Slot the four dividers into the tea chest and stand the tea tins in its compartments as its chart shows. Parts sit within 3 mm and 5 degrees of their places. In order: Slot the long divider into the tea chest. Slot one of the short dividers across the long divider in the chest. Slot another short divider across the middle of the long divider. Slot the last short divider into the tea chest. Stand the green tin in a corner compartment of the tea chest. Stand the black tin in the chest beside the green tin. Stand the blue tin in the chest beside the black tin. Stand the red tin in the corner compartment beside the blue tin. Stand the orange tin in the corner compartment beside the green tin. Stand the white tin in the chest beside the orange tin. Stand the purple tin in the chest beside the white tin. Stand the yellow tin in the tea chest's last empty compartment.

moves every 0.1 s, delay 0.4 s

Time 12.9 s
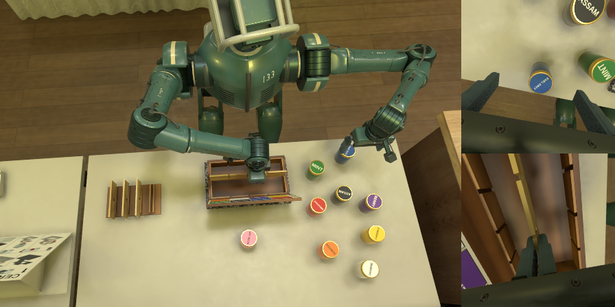C569 R515771331501600499495501600004e445688337 L601758349500600500400500495110e643721408

R500517500
R500516500e505504498
R500513500
R500507500
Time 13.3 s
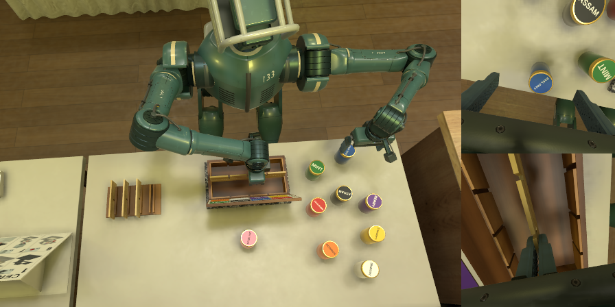C569 R515775331501600499495501600004e446689336 L602758349500600500400500495110e643721408

hold
hold
R499501500500500500514
hold
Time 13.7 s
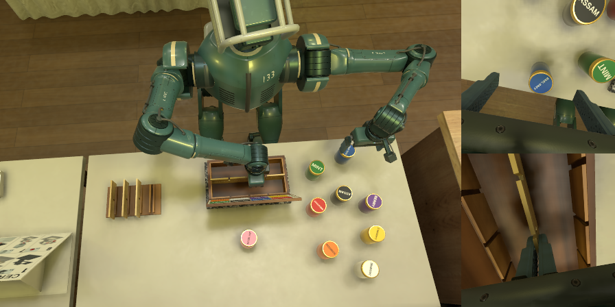C569 R515781331501600499495501600004e448692335 L602758349500600500400500495110e643722408

hold
hold
R501497500
R500484500
R497471499500499500504
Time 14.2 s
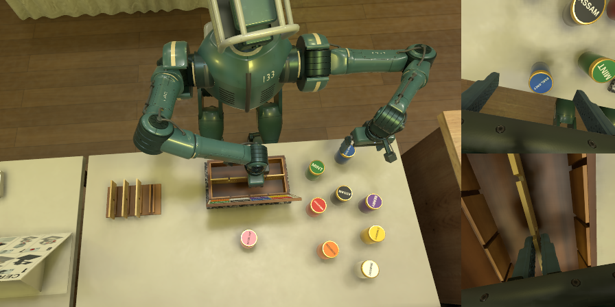C569 R515781331501600499495501600014e448692335 L602758349500600500400500495110e643722408

R483472498500494500500
R467479497500488500504
R461487497501484500500
R461494496500482500503
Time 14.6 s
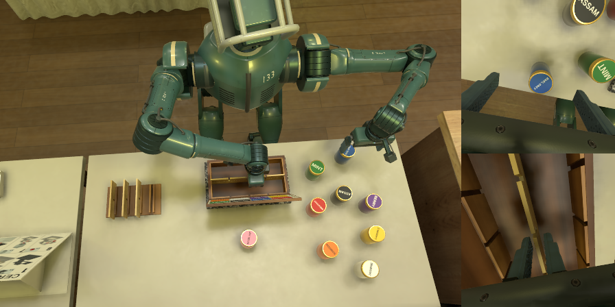C569 R515778331501600499495501600018e448691336 L602758349500600500400500495110e643722408

R461498496500481500500e462504511
R461499496500482501500
R462500496500482501500
R462501496500482500500
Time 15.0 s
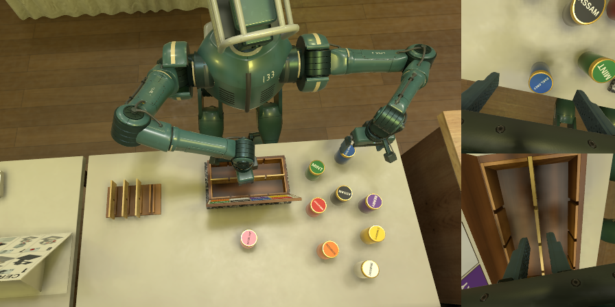C569 R503769330501600500479501598026e433688339 L601758349500600500400500495110e643722408

R462500497500482500500
R461500496500481501500
R462501496500481501500e469511521
R462501496500482500500e471511523
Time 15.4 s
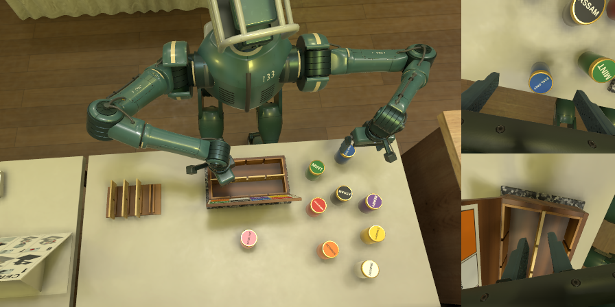C569 R486768328501600500452501588029e416691345 L602758349500600500400500495110e643721408

R462500496500482500500
R461500496500482501500
R462501496500482501500
R462501496500481500500
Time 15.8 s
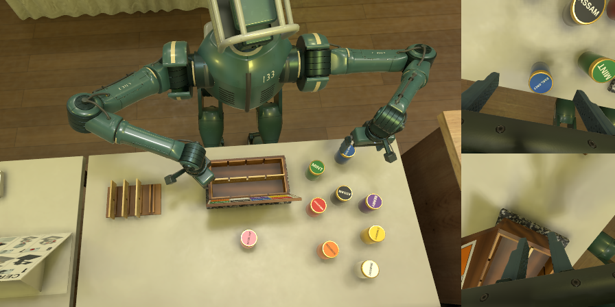C569 R469768327501600500430501571029e400697354 L601758349500600500400500495110e643721408

R462501496500481500500
R462501496500482501500
R462502496500482501500
R461503495500481500500
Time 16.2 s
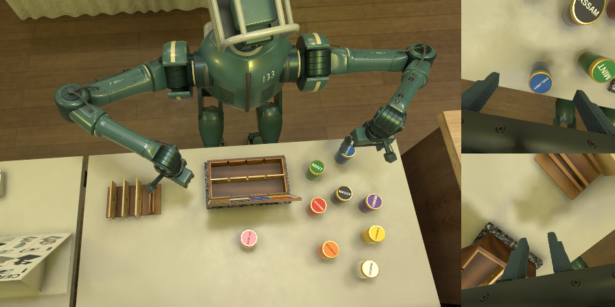C569 R451769326501600500413500549029e388705365 L601758349500600500400500495110e643721408

R461505496500481500500
R463507496499483501500
R469512497500487501500
R477515497500492500500
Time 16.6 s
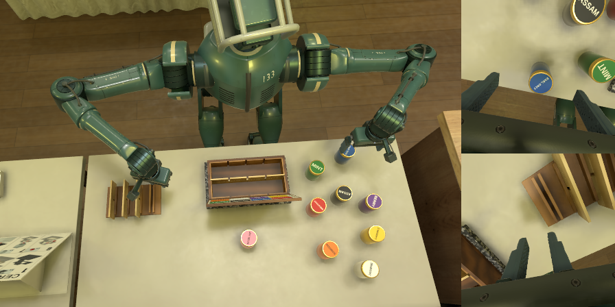C569 R434769324500600500403500523029e380713377 L602758349500600500400500495110e643721408

R488510498
hold
hold
hold
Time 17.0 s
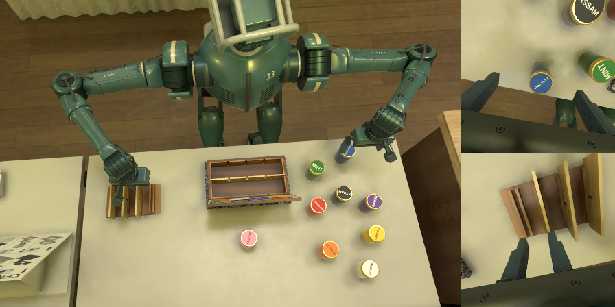C569 R418773323500600500400500498029e377719385 L601758349500600500400500495110e643721408

hold
R500511500
R500522500500500501493
R501524500
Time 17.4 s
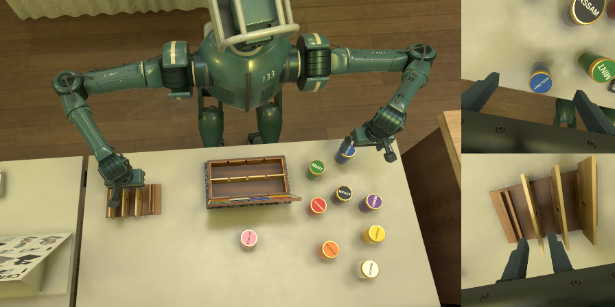C569 R415775323501600500400501495029e376721387 L602758349500600500400500495110e643721408

R501520500
R500512500
hold
hold
